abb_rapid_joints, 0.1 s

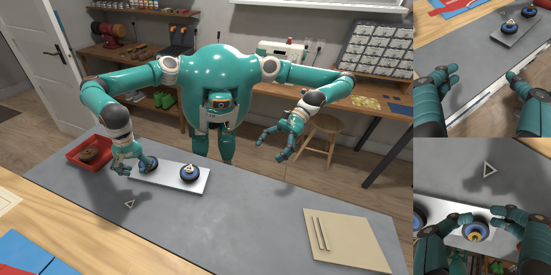R joints 81 76 -52 95 93 -98 130, 505 -336 86, -1 1 -100, -4 -100 -1, 26, tips 0 -23 130, 12 21 131, -12 21 131. L joints 58 83 -34 127 -87 43 -102, 469 138 134, 40 -68 -61, -90 -41 -13, 85, tips 0 52 146, 12 -50 147, -12 -51 147. Torso joints 445. Base. Camera 964 -127 617, -76 6 -64, 7 100 1
T_ROB_R: MoveAbsJ [81.4,76.5,-51.6,94.9,92.8,-97.7,130.2], vmax, fine, tool0;
T_ROB_R: g_MoveTo 26.4;
T_ROB_R: Set_thumb [0.0,-22.8,130.0];
T_ROB_R: Set_index [11.5,20.6,130.8];
T_ROB_R: Set_middle [-11.5,20.9,130.7];
T_ROB_L: MoveAbsJ [57.9,83.3,-33.7,127.5,-86.7,42.8,-102.2], vmax, fine, tool0;
T_ROB_L: g_MoveTo 85.3;
T_ROB_L: Set_thumb [0.0,51.9,145.7];
T_ROB_L: Set_index [11.5,-50.3,146.8];
T_ROB_L: Set_middle [-11.5,-50.6,147.1];
Set_torso [445.3];
Set_base [0.0,0.0,0.0];

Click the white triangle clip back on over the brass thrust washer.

T_ROB_R: MoveAbsJ [82.2,71.1,-53.3,83.7,88.6,-96.5,127.9], vmax, fine, tool0;
T_ROB_R: Set_thumb [0.0,-22.9,130.1];
T_ROB_R: Set_index [11.5,20.9,130.8];
T_ROB_R: Set_middle [-11.5,21.2,130.6];
T_ROB_L: MoveAbsJ [57.9,83.3,-33.7,127.5,-86.7,42.8,-102.3], vmax, fine, tool0;
T_ROB_L: g_MoveTo 85.9;
T_ROB_L: Set_thumb [0.0,52.1,145.7];
T_ROB_L: Set_index [11.5,-50.7,146.8];
T_ROB_L: Set_middle [-11.5,-50.9,147.0];
Set_base [0.0,0.1,0.0];
